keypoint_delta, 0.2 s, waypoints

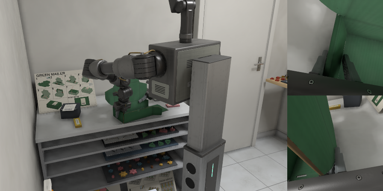R -37 661 1698, -77 40 -49, -54 -1 84, 3. L -169 700 1530, -23 91 35, 83 0 55, 35. Base. Camera 728, 0 34 94, 100 1 0

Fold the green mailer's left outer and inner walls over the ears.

R499511498500503506505504498 L500505501495500499503500504 B500500500
